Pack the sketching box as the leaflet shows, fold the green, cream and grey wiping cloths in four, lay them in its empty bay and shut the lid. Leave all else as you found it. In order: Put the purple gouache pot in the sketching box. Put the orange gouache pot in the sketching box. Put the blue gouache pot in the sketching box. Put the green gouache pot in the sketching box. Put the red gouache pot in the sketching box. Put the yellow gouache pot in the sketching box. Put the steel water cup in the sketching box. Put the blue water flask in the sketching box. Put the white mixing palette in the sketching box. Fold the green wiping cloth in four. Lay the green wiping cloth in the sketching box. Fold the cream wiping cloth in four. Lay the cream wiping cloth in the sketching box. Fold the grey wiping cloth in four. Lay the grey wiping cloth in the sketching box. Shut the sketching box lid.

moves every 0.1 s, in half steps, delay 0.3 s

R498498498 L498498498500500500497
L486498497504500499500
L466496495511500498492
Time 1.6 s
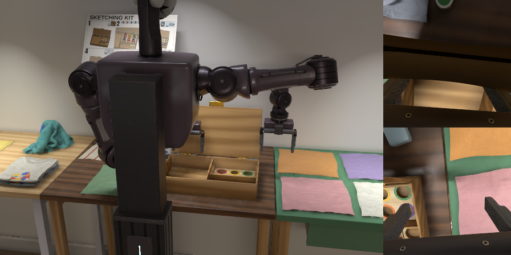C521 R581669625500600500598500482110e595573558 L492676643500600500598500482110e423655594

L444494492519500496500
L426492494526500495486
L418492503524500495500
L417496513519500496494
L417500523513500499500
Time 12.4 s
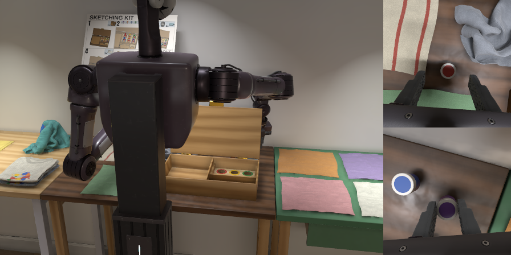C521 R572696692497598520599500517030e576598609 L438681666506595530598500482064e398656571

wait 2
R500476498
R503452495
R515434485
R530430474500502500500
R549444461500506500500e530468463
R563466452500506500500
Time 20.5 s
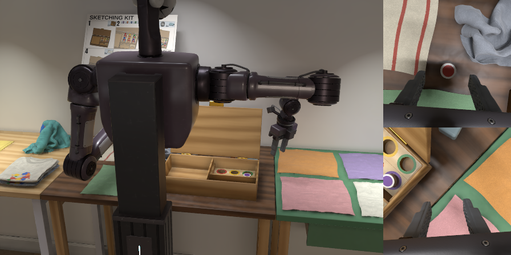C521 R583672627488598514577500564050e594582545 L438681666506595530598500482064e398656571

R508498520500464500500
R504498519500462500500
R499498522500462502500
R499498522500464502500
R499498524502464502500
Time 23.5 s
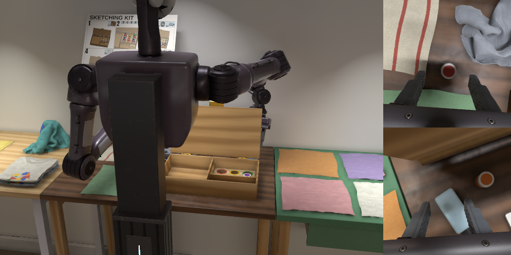C521 R564679659484593467410500544050e572580616 L437681666506595530598500482064e398656571

R480498500498498500500
R459500502498494502500e477496520
R440508504495490503500
R430514502493488503500
R427526499496488501500
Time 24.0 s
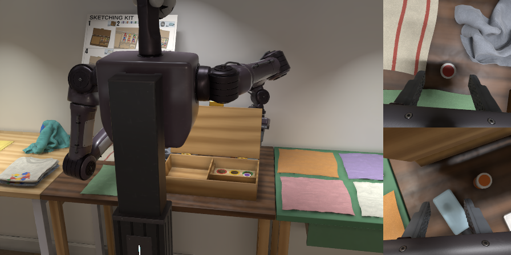C521 R561680660484593466410500543050e571580617 L438681666505595530598500482064e398656571

R434534494496488501500
R451542488498490502500
R472546488
R488542489
R497532493500500500500
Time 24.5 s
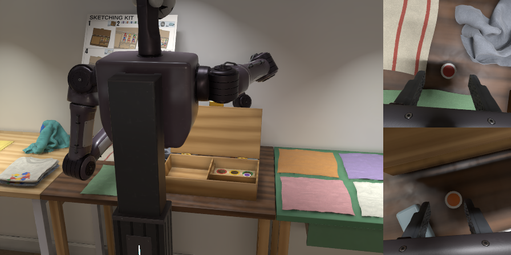C521 R543687660486591460405500533050e562583624 L437681666506595530598500483064e398656571

R499516496
hold
hold
R498498498500500500495
hold
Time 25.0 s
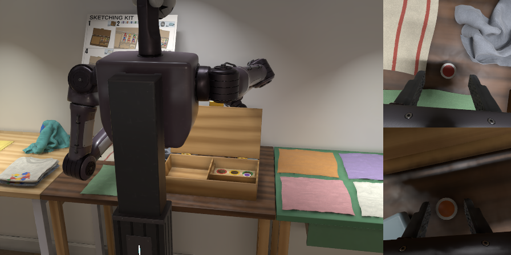C521 R541695658487591460405500532050e559589625 L438681666506595530598500482064e398656571

hold
hold
R500498498500500500495
hold
R499498496500500500495
hold
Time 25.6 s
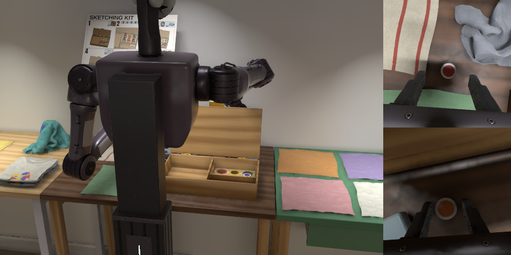C521 R541695659487591460405500532045e559589625 L438681666506595530598500482064e398656571

R498498498500500500495
hold
R498498498500500500495
hold
R500498498
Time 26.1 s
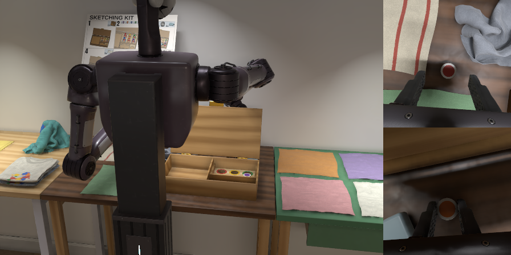C521 R541695658487590460405500532030e559589625 L438681666506595530598500482064e398656571

hold
hold
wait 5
R500494498 L498494498
R500480498e498482502 L498482498e503484505
R499464496e498464502 L498466498e503466505
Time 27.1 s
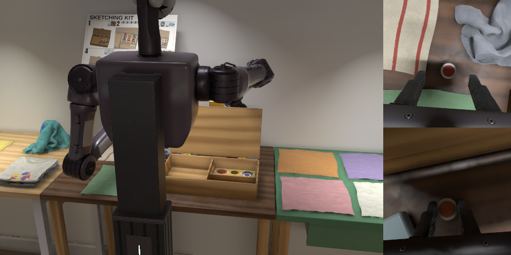C521 R541695659486590459405500532030e559589625 L438681666506595530598500482064e398656571

R498456498e495458503 L500456498e503458505
R498456498e495462503 L498456498e505460505
R498464498e493468503 L498466498e504462503
R498480498e493482503 L500482500e504476503
Le503494505
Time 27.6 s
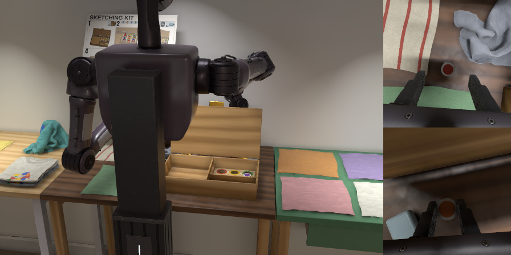C521 R541687659486590460405500532030e560582625 L438673666506595530598500482064e398650571

hold
L498498498
hold
R501498496
R513492499502502498500
